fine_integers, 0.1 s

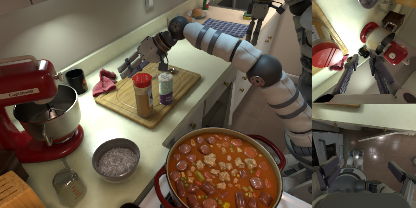R 310 -139 248, 0 0 -100, 0 -100 0, 120. L 634 328 258, 67 37 -65, 16 78 61, 30. Camera 194 865 687, 40 -65 -64, -87 -49 -5
31019,-13903,24784,-31405,0,-5,11998,63365,32840,25781,4990,23367,7249,3001

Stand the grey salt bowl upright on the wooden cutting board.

31042,-13861,24775,-31416,0,-1,12000,60739,37247,20881,2650,25146,6065,3000
